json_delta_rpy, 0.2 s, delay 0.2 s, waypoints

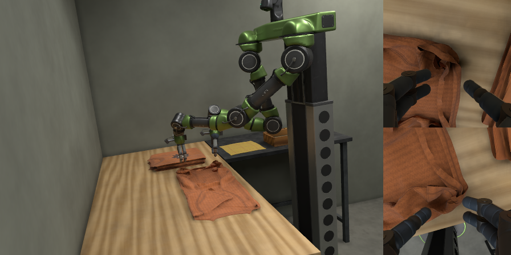R 325 -276 97, 9 -1 -100, -34 -94 -2, 43, tips 0 -31 146, 12 29 147, -12 29 147. L 522 -294 98, 0 0 -100, -7 -100 0, 44, tips 0 31 145, 12 -30 147, -12 -30 147. Base. Camera 956 1495 646, -27 -94 -20, -95 30 -12

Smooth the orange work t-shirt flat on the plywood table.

{"right": {"position": {"x": 0.5, "y": 0.7, "z": 4.3}, "rotation": {"roll": 0.1, "pitch": 0.1, "yaw": -3.1}, "grip": 0.95, "thumb": {"thumb_x": 0.0, "thumb_y": -41.2, "thumb_z": 0.3}, "index": {"index_x": 0.0, "index_y": 39.3, "index_z": 0.4}, "middle": {"middle_x": 0.0, "middle_y": 39.8, "middle_z": 0.4}}, "left": {"position": {"x": -1.2, "y": 22.3, "z": 3.7}, "rotation": {"roll": -0.6, "pitch": 0.0, "yaw": -0.1}, "grip": 0.95, "thumb": {"thumb_x": 0.0, "thumb_y": 38.9, "thumb_z": 0.4}, "index": {"index_x": 0.0, "index_y": -39.1, "index_z": 0.5}, "middle": {"middle_x": 0.0, "middle_y": -39.2, "middle_z": 0.5}}, "base": {"forward": -0.1, "left": -0.2, "turn_left": 0.0}}
